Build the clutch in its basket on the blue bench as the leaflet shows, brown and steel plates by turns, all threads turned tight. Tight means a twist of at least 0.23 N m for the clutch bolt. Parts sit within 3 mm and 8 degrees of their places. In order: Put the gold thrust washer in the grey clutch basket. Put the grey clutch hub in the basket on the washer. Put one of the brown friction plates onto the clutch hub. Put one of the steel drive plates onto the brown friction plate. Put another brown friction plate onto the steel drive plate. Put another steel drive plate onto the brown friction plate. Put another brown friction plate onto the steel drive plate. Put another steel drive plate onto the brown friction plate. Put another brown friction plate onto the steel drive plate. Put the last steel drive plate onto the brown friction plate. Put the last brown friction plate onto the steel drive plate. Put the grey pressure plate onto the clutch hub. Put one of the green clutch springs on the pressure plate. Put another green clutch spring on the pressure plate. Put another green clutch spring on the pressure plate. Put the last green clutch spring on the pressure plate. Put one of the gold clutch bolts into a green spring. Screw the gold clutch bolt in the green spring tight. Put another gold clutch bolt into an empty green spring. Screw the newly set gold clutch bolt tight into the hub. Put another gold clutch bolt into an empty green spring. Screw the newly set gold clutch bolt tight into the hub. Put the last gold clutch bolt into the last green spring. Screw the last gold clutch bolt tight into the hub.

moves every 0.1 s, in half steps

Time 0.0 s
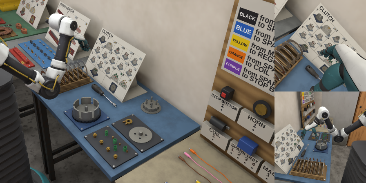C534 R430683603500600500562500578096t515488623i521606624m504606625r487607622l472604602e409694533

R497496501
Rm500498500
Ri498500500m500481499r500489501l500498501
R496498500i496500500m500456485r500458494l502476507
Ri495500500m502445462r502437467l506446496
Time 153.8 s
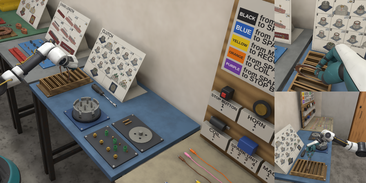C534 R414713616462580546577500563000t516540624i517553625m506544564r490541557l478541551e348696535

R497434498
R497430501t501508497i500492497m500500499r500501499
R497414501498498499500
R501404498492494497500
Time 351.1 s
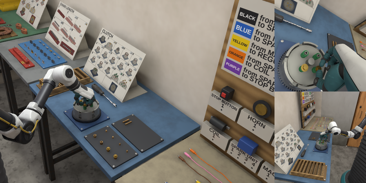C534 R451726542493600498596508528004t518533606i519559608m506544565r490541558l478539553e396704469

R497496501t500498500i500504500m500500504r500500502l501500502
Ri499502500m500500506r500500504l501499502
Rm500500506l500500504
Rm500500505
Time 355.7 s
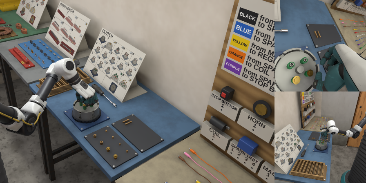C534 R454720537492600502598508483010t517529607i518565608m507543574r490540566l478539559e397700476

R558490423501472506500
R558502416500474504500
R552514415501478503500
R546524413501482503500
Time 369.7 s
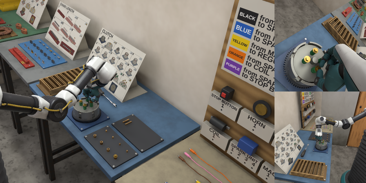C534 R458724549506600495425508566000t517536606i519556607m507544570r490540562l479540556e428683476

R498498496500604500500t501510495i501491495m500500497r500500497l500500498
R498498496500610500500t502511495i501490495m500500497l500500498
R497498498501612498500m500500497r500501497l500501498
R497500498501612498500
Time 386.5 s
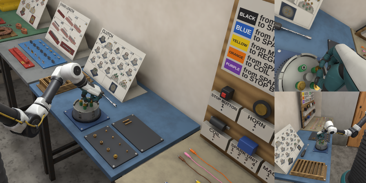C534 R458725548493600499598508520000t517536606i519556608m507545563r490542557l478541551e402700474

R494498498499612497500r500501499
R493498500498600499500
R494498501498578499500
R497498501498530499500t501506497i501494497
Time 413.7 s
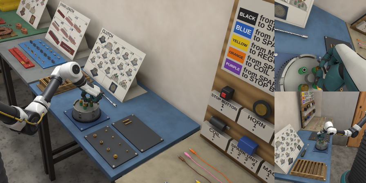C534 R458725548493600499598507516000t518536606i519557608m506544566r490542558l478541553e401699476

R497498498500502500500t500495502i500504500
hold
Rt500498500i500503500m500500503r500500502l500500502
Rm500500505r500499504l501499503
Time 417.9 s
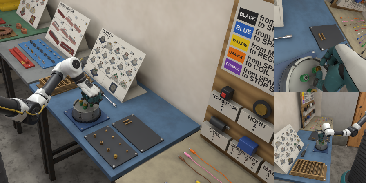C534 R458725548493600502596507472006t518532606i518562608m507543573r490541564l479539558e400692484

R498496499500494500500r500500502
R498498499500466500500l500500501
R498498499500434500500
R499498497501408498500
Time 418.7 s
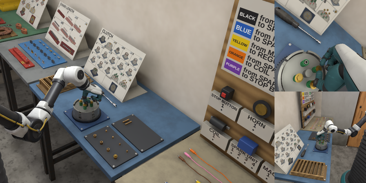C534 R458726548495600494573507568006t518532606i518562608m507543574r490541566l478539560e407702467

R498496503502388501500t500505500i501495500
R496496502502388501500
R496496502501390503500i501495500
R494496501501402503500t500500499i500497498
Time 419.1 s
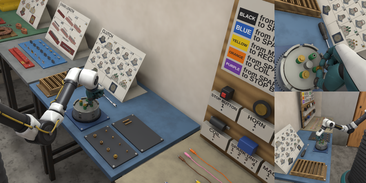C534 R458726549501600492501508600002t518535607i518560609m507543574r490541566l478539560e421697462

R496496500501422503500t500504497i501493495m500500498r500500498l501501498
R496496500502462501500t501508495i502490493m500500497r500500497
R498496499502506501500t501508496i502492496m500500497r500500497l501501497
R499496497500550500500t501509496i502491496m500500497r500500497
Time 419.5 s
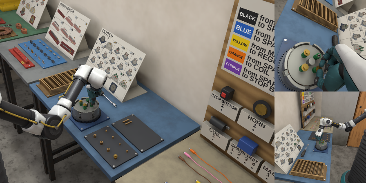C534 R458726549502600493472507596000t518536605i519557607m507543572r490541564l479540557e425693464

R498496496500580500500t501510495m500500497r500500497l501500498
R498498496500594500500i500490495m500500497r500500497l500500498
R498498496500598500500t501511494m500500497r500500497l500500498
R497498498500598500500m500500497l500500498
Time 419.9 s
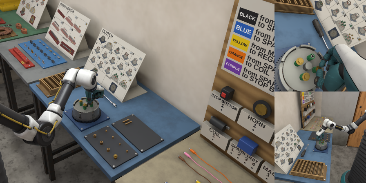C534 R458725548497600493533507594000t518536606i518556608m507543568r490541560l479540555e416700462

R498498496498598499500m500500497r500501497l500501498
R498498496498598499500
R497498498498596499500m500501498r500501498l500501498
R497498498498578499500
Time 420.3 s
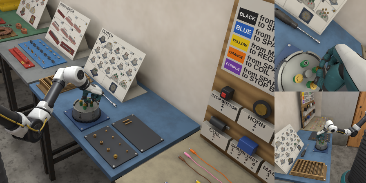C534 R458725548494600497586507551000t518536606i518556608m507544565r490542558l478541552e404701470

R497498498499558497500t501508496i502492496r500501499
R497496498498532499500t500503499i500497499m500499500r499500500l500500501
Rt500499500i500501500m500499501r500500501
R498498499500502500500t500496501i499503500
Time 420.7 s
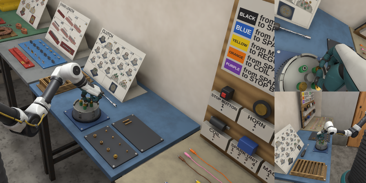C534 R458725548493600498596507526000t518536606i518557608m507543564r490542557l478541552e401699474

Rt500496500i499504500
R497496498
Rt500500499i500503500m500500503r500500502l501499502
Rm500500506r500498503l501498503
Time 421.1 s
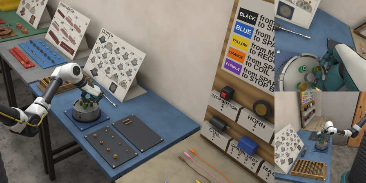C534 R458725548493600498596507526005t518532606i518561608m507543566r490542558l478541553e401700474

Rm500500506r500498504l500499502
Rt500500501m499500505r500498504l500500502
Rm499500504l500500502
Rr500500502
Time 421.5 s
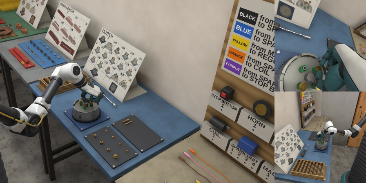C534 R458726548493600498596507526005t518533607i518562608m506543573r490539563l478540556e401700474

Rr500500502l500500502
R498496499500496500500
R497496501500472500500r500501501l500500502
R497498501500444500500r500501501l501500501
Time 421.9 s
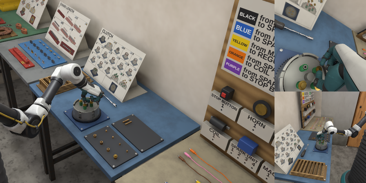C534 R458725548493600497592507539005t518532607i518562608m506543574r490540565l478539559e402700473

R500498500500420500500l501500501
R500496500500410500500t500505500i500495500
R497496501500406500500
R496496502502406501500t500502500i501495500
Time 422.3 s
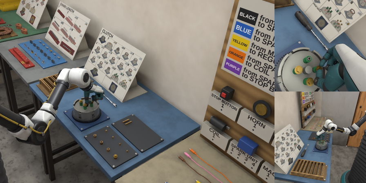C534 R458726548497600493550508587000t518535607i518559608m506543574r490540566l479540559e411701465

R496496502502416501500t500497499i501495500
R499496502502434501500i501495500
R497498501502470501500t500500498i500498498
R497496498500508500500t500505498i500497497m500501498r500500498l500500499
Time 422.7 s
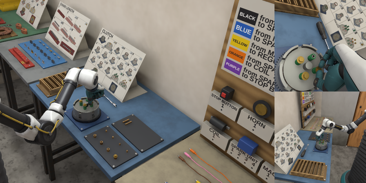C534 R458726549499600493516507598000t518534606i519555608m506543574r490540566l479540559e419698462

R496496495500550500500i500497497m501500497r500500497l500500497
R498496496500580500500t501506498i501494497m500500497
R498498496500594500500t501506497m500500497r500500497l500500498
R496498495500598500500t502507496i502492496m500500497r500500497l500500498
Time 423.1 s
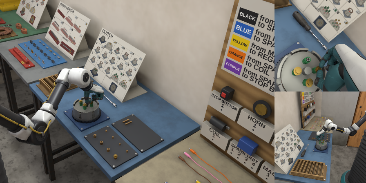C534 R458725548495600495566507575000t516534606i519556608m506544570r490540562l479540556e411701465

R496498495500598500500t502508496m500500497l500501498
R496498495498598499500t502509496m500500497r500501497l500501498
R493498496498598499500t502509495i500491495m500500497l500501498
R493498496498596499500t503510495i500491495r500501498l500501498
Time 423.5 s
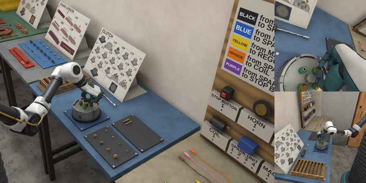C534 R458725548493600499599507513000t516535606i518556608m506544566r490541559l478541553e401699475

R493498496498578499500m500501498r500501498l500501498
R494498498498558499500t503508496i502492496
R496498500500530500500t501503499i501497499m500500501r500500501l500500501
R496498500500512500500t500499500i500501500m500499501
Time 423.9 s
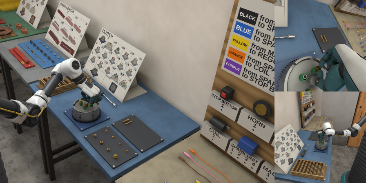C534 R458725548493600502598507479000t516534607i519555608m506544565r490542558l478542553e400694482

Rt500497500i499503500
Rt500495501i499505500
Rt500498500
Ri499504500m500500502r500499501l500499501
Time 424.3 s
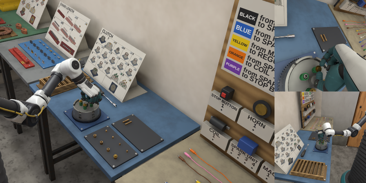C534 R457725548493600501597507478006t516531607i518560608m506543566r490541559l478541553e399694483

R498496499t501501499m500500505r500500502l501498503
Ri500501500m500500506r500500502l500499503
Rm500500505r500500502l500500503
Rt501500500m500500502r500500502l500500502
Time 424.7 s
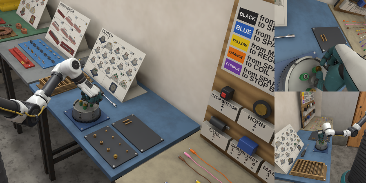C534 R458725548493600501597507478006t517532606i518562608m506543572r491541562l478540557e399694483

Rm500500502
Rr499500502l500500501
R498496499500496500500
R498496499500476500500r500500502l501500501
R498498499500456500500t500505500i500495500r500499502l501499501
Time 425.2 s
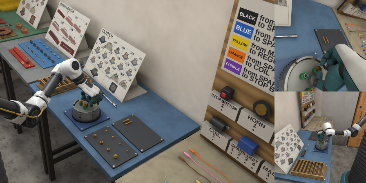C534 R458725548493600500599507489006t517532606i518562608m506543573r490541565l478540559e400695482

R499498497500440500500l501499501
R498496499500432500500i501495500
R498496499500436500500t500497500i501495500
R500496500500448500500t500497500i500499500
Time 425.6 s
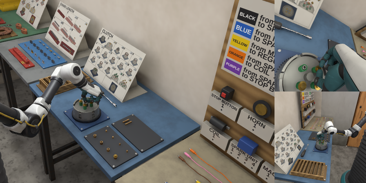C534 R458725548493600497594507534000t517534606i519556609m506543574r490540566l479539559e402700474

R497498501502478501500t500501498i500497497r500500499l500500499
R496498500502510501500i501497497m500500498r500501498l500500498
R494498498500546500500t501504498i501496498m500500497r500500497l500500497
R494496498500572500500t501504499m500500497r500500497
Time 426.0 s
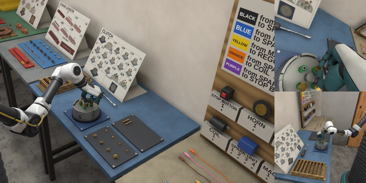C534 R458726548493600498598508520000t517535606i519556607m506543571r490540563l479539557e402699474

R494496498500586500500t501505498i501494498m500500497r500500497l501501498
R495496497498586499500m500500497l501501498
R495498497498572499500t502506497i501493496m500500497r500501498
R495498497498552499500t502505498i501494497l500500499
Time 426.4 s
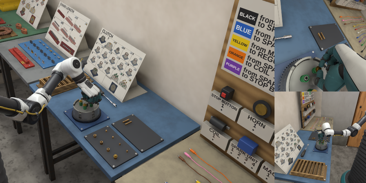C534 R458725548493600502594507466000t517535606i519556608m506543568r490541560l479540555e400692484

R495496497500528500500t501502499i500498499m500500501r500500501l500500501
R497496498500510500500t500499500i500501500m500500502
Rt500496500i500504500
Rt500495501i500504500
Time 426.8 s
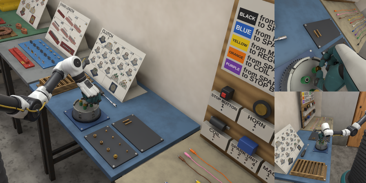C534 R457726548493600503591508459004t517532606i519558607m506543569r490541562l479540556e400690487

Rt500498500i499505500m500500501
Rt500501500m500500503r500500502l500500502
Rm500500504l500499502
Rt501501500r500500502l500499503
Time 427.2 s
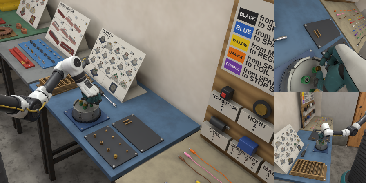C534 R457725548493600503591507459006t517532606i518562607m506543573r490540563l478539558e400690487

Rr500500502
Rm500500501r500500502
Rt500497500i499502500
R497488498500492500500r500500501
R498480496500482500500
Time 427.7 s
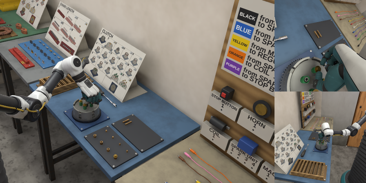C534 R457724548493600502592508462009t517530606i518564608m506543574r490540566l478539559e400690486

R505474484500466500500i500501500
R515472469500450500500
R526476448500436500500
R532482430501428503500
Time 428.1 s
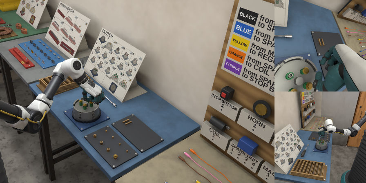C534 R462720540492600499600508500010t517529606i518565608m506543574r490540566l478539559e403697477

R540490426501424503500
R543498428499424502500
R547508433499424502500
R550514437499424502500
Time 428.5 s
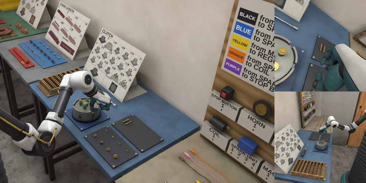C534 R472721525493600494584510553010t517529606i518565608m506543574r490540566l478539559e421702450

R551516438499424502500
R551518438499426502500
R548518440500430504500
R543514444500434504500
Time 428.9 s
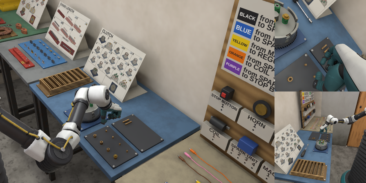C534 R482726512496599489545512589010t517529606i518565608m506543574r490540566l478539559e443686423

R533510452501446503500
R522508457502458501500
R514508459500462500500
R511508460500462500500
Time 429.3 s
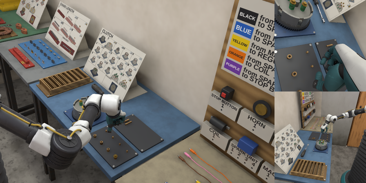C534 R487728503499599488514512598010t517529606i518565608m506543574r490540566l478539559e453667412

R509508460499464502500
R507508459499464502500
R507506459500462500500
R507506459498462499500
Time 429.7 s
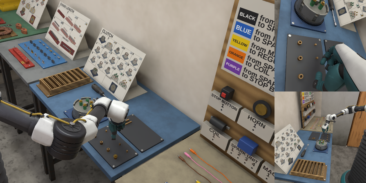C534 R489730494503599488486513598010t517529606i518565608m506543574r490540566l478539559e458653410

R505506458498464499500
R505506458499464502500
R505506458499462502500
R504506460499462502500
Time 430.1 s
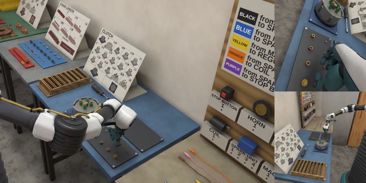C534 R491733486506599488461513591010t517529606i518565608m506543574r490540566l478539559e459648410

R505506458498462499500
R502506459498464499500
R501504465498470499500
R499502476499478502500
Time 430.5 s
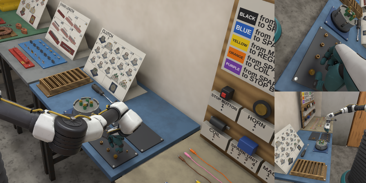C534 R493734478509599489440514579010t517529606i518565608m506543574r490540566l478539559e459649410

R499498487499488502500
hold
hold
hold
R499508502499500497500
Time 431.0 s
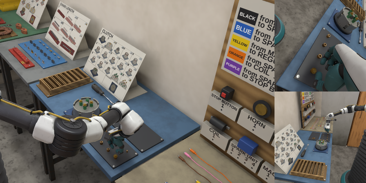C534 R493735477508599489438514577010t517529606i518565608m506543574r490540566l478539559e459651411

R501518503
R499528502
R500530500500498500500t500502500i500499500
R500526500t500503499i500498499r500500499
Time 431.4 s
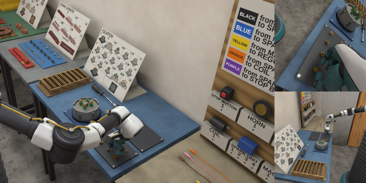C534 R493740477509599489437514576009t517530606i518564608m506543574r490540566l478539559e456661412

R498516499t500503500i500497500r500500501
R498506499t500501499i500498499r500500499
Rt500501501i500499501r500500501
R497496501t500501500i500498500r500500499
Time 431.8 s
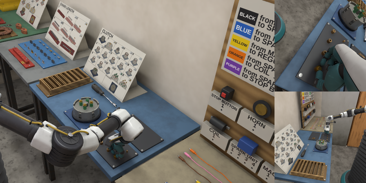C534 R494743477509599489437514576006t517532606i518562607m506543574r490540566l478539559e455664413

Rt500503501i500496501r500500501
Rt500504500i501495500
Ri501495500
Rt500498499i500499499
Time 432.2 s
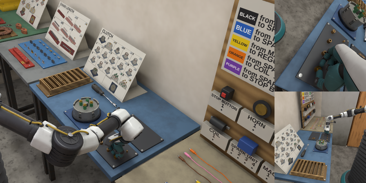C534 R494743478509599489437514576002t517535607i518559609m506543574r490540566l478539559e455664413

Rt500501498i500497497m500500499r500500499l501500499
Rt501504497i501495496m500500497r500500497l501500497
Rt501507497i501494497m500500497
Rt501505498m500500497r500500497l501500497
